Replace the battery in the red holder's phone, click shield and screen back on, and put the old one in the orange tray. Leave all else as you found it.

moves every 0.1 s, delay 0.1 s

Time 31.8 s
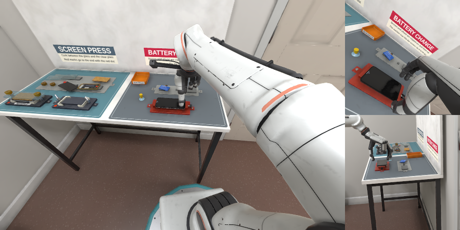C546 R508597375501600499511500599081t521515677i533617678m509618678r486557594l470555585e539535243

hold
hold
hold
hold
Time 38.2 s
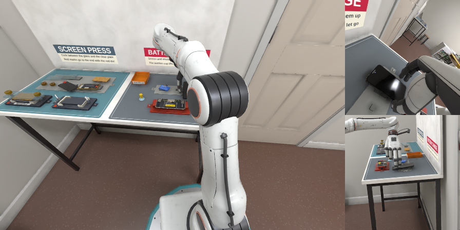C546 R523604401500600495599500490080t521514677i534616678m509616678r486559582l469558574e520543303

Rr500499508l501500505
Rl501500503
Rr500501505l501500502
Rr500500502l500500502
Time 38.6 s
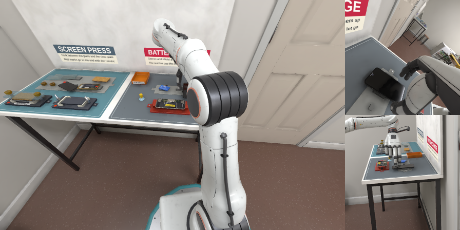C546 R523602401500600495599500490085t521513677i534619678m509619678r486557591l469557580e520543303

Rt500497501i498505501m499493498l500500502
Rt500489501i495514501m498474485l500499502
Rt500479500i492523500m498448455r500500501
Rt500477498i492521498m500453444
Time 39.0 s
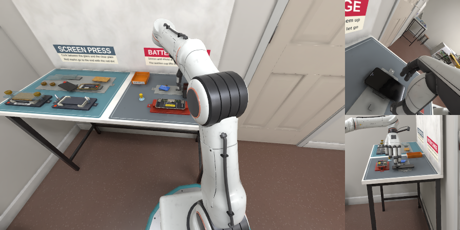C546 R523602401500600495599500490088t521505678i530630679m508599668r486557592l469556583e520543303

Rt500484498i493513497m501475449r500500502l501500501
Rr500500501l501500501
Rt500498499m501499488
hold
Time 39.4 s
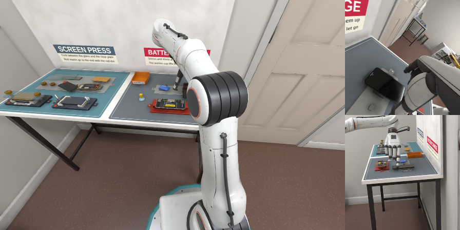C546 R523602401500600495599500490099t521485675i522648676m508562608r486557594l470555584e520543303

R500499498t500506501i499498501
R492497493501500500500t500512502i499492502m500500499
R483495486502500500500t500516501i499489501
R477494481502500500500t500513500i500489500
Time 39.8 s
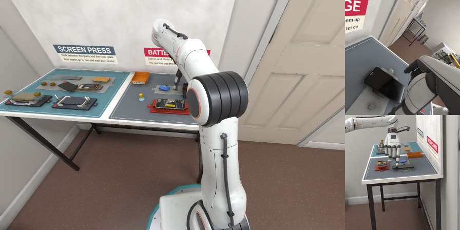C546 R521601399500600496599500490086t521494677i521640679m509562606r486557594l470555584e520542301

R473495479502500500500t500510500i500492499
R472496478502500500500t500511500i500491500
R471498477t500514500i500488500
R472500478t500511500i500489500
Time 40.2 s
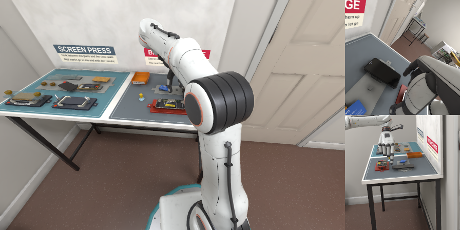C546 R509600390500600500599500489064t521509677i521628678m509562606r486557594l470555584e518540294

R473503480t500509499i500490500
R477503482500500501500t500508493i500488494
R483502486t500509486i500489490
R492500492t501506487i502489482
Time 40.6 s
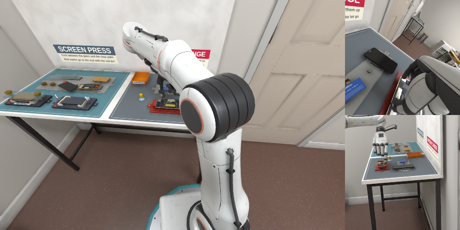C546 R497601383500600501599500490042t521523673i521611675m509562606r486557594l470555584e516539291

Ri502489484
Rt502506491i502491490
Rt502509492i501497496
Rt501505494i501498499
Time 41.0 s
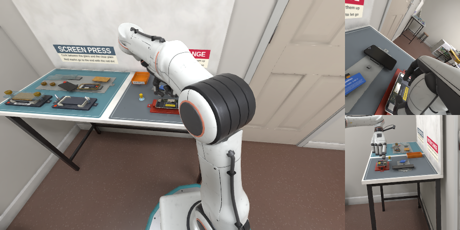C546 R496601381500600500599500490027t523531658i524598657m509562605r486557594l470555584e516539291

Ri500499500
hold
Rt500501500
R501501499t500503500
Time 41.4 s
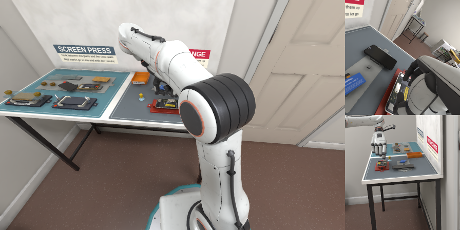C546 R496601381500600500599500490024t524534655i524597656m509562605r486557594l470555584e516539291

R503507499
R504513499
R504514499
R503512499
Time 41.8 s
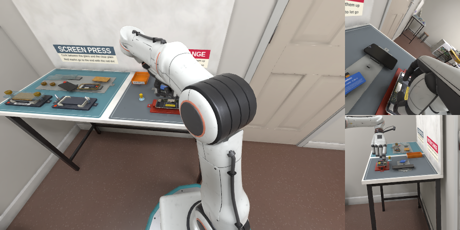C546 R497605381500600500599500490021t524537655i524597656m509562605r486557594l470555584e516539291

R502510499
R502508499
R501504499
hold
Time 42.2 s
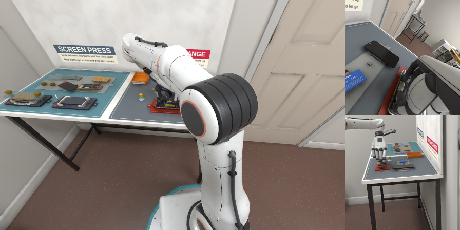C546 R497609381500600500599500490021t524537655i524596656m509562605r486557594l470555584e517539290

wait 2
Rt501505500i501495501
Rt500510500i501490501
Rt500510500i501490500
Rt500501499i500499499m500500499r500500499l500500499
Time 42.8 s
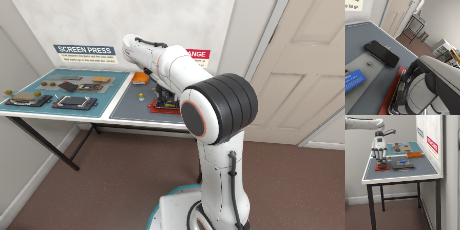C546 R497609381500600500599500490014t524541655i525591657m509562605r486557594l470555584e516539290

Rt501506496i501494496m500500496r500500496l500501497
Rt501512494i502489493m500500495l501501496
Ri502488494m500500495r500500496l501501496
Rt501515495i502486494m500500495r500500496l501501497
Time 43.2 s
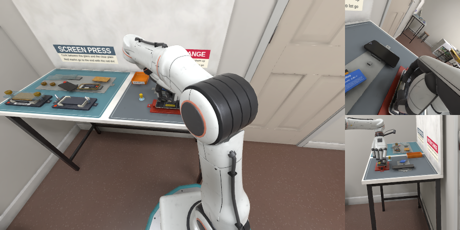C546 R497609381500600500599500490014t524541654i525591656m509562601r486557590l470556581e516539290

Rm500500496r500500496l501501497
Rm500500496r500501496l500501497
Rm500500496r500501496l500501497
Rm500500496r500501496l500501497
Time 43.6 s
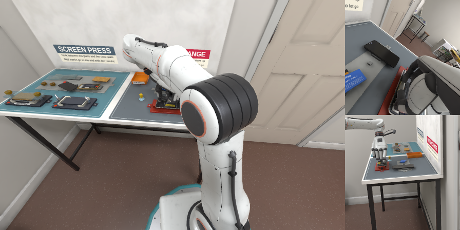C546 R497609381500600500599501490013t524542655i524591656m509562595r486557585l470558577e517539290

Rm500500496r499501496l500501497
hold
Rm500501497r499502498l500501498
R501497499
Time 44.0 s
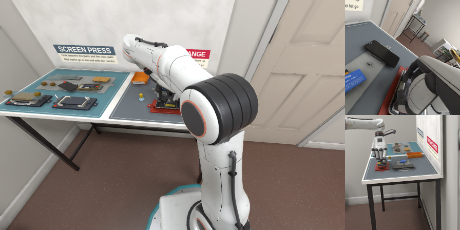C546 R497609381499600500599501490013t524542655i524591656m509562591r486558581l469559573e517539290

R501492499m500502498r500502499
R501486499
R498485499500499500500
R489489497500494500500
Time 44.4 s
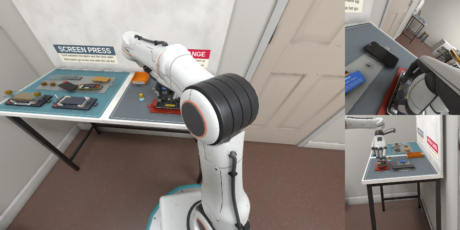C546 R497605381500600500599501490014t524542655i524591656m509564589r486560580l469560572e517538290

R479494494500489499500
R471498491500484500500
R467501490500482500500
R466501490500482500500
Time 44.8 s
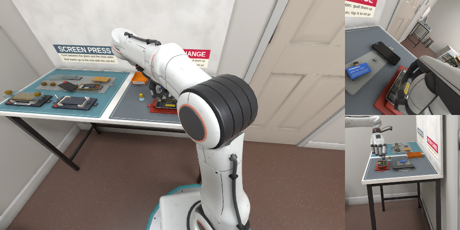C546 R487603379500600500600500508014t524542655i524591656m509564588r486560580l469560572e515538287

R465502490500482501500
R466501490501482501500
R465501490501481501500
R466501491500481501500
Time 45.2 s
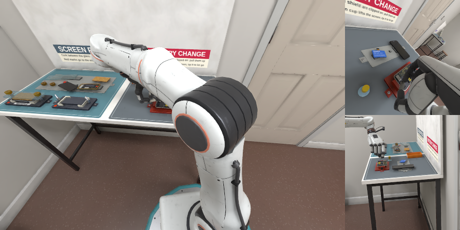C546 R472605375501600500594499535014t524542655i524591656m509564588r486560580l469560572e513537283

R466502491500482502500
R468507491500483502500
R472513492500485501500
R484519495501491501500
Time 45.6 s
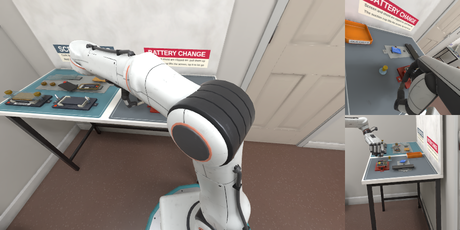C546 R457607371501600499581500559014t524542655i524591656m509564588r486560580l469560572e511537281

R495521498
R501517500
R501511500t501511495i502489495r500501499
R501504500500500501500t500504499i500496499
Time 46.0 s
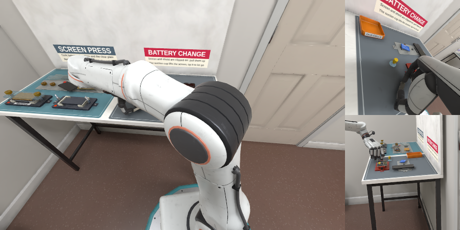C546 R454615371500600500578500563014t524542655i524591656m509564588r486560580l469560572e511537281

Rt500499500i500501500r500499500
Rt500498500r500499500
Rt500497500i500503500
Rt500497500
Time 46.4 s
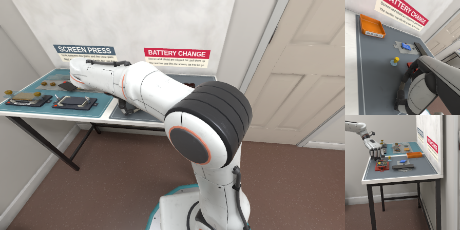C546 R454616371500600500578500563016t524540655i525592656m509564588r486560580l469560572e511537281

Ri499504500
Ri499504501
hold
hold
R501487499t500497500i499505501m500500501r500500501l500500501
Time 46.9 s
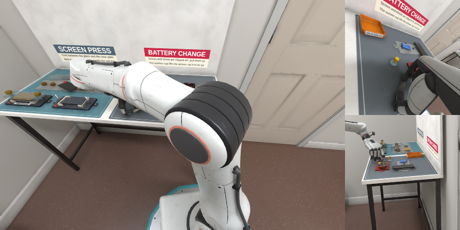C546 R454616371500600500578500563020t524538655i524594656m509564588r486560580l469560572e511537281

R502475499500499500500i499506501m500499507r500499502l500499502
R508467500501496502500i500502500m500499508r500498509l501497507
R516468502502492503500m500500508r500498507l501498505
R525478502502488505500i500498500m500500508l501498507
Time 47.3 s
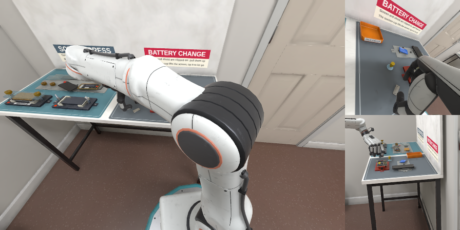C546 R457604371498600501574501567025t524535655i524599656m509563597r486558587l469557578e516535277

R530492502503484507500i500499500m500499507r500500503l501499506
R532500502504483508500m500499506l501498504
R532501502505483507500r500500503l500500502
R532500503505484507500r499500503l500500501
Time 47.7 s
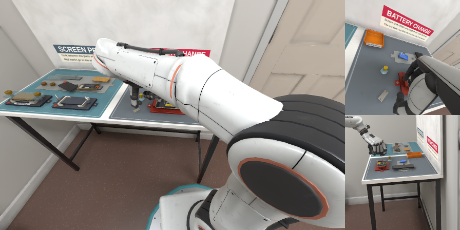C546 R469603372487599504555504584024t524535655i524598656m509562605r486557590l470555583e533532263

R532500503504484507500m500500501l500500501
R533501503504483507500r500500502
R533502503504483507500
R532501503504484507500r500500501
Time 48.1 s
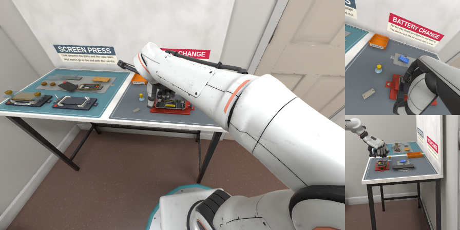C546 R482603374476597503531504595024t524535655i524598656m509562605r486557593l469555584e541534247

R531500504504485507500
R526500504504488506500
R519500503503491504500
R511500502502495502500
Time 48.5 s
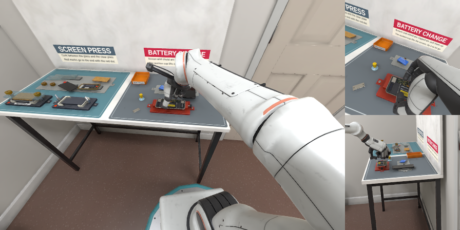C546 R492604375467594502512502599024t524535655i524598656m509562605r486557594l469555584e538536240

hold
R501500500
hold
R501501500
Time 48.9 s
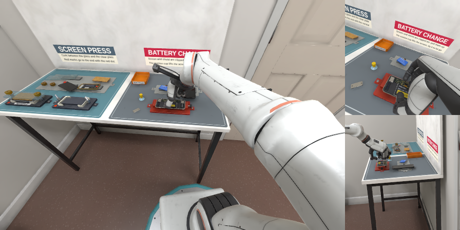C546 R493604375466594503511501599024t524535655i524598656m509562605r486557594l469555584e538536239

R501506500
R500512501499500500500
R500514501
R501511500
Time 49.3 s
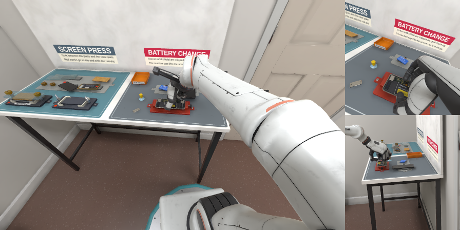C546 R493608375466594502510502599024t524535655i524598656m509562605r486557594l469555584e537535240

R501505500
hold
hold
R500501499
hold
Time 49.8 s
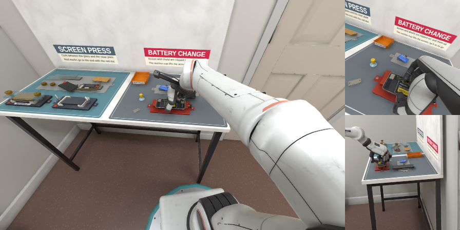C546 R493609376466594502511502599024t524535655i524598656m509562605r486557594l469555584e537535241

R500501500
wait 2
Rt500503500i500498500
Rt500509500i501492500
Rt500503499i500497499
Rt500509497i501493497m500500496r500500497l501501497
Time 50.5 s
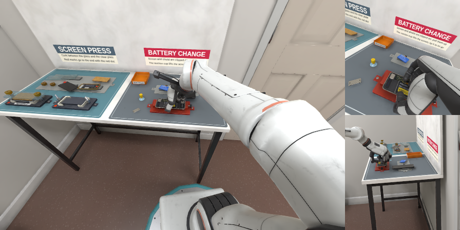C546 R493609375466594502511502599018t524538655i524593656m509562605r486557594l469555584e537535241

Rt501515494i502489494m500499495r500500496l501501496
R501501501t501517494i502488495m500500495r500500496
Rt502519493i503485494m500500495r500500496l501501496
Rm500500496r500500496
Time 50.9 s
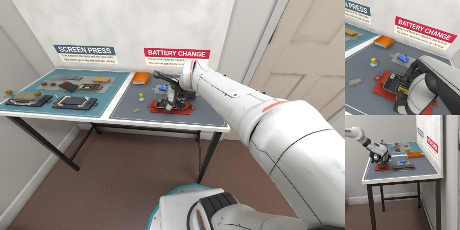C546 R493609375466594502510502599017t524539654i525592655m509562600r486557589l470556581e537535241

Rm500500496r500501496l501501497
R500501501m500500496r500501496l500501497
Rm500500496r500501496l500501497
Rm500500496r500501496l500501497
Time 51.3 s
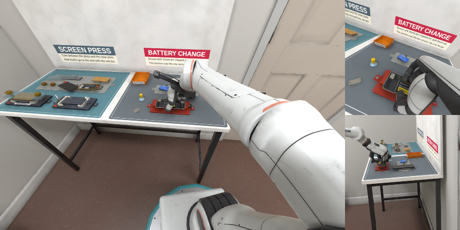C546 R493609375466594502511502599017t525539655i525592655m509562594r486558584l470558576e537535241

Rm500501496l500501497
Rr499501497
R500501501502500500500
R500500500504500500500m500501499r499502499
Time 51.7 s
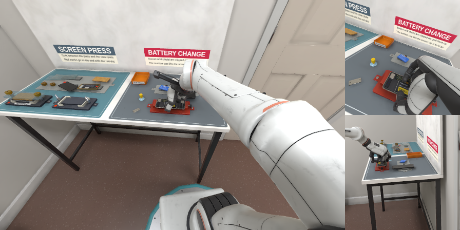C546 R493609375466594502511502599017t525539655i525592655m509563590r486559580l469559573e538536240

R500499500505500500500
R500499500506500500500
R500499500507500500500
R500498500506500499500
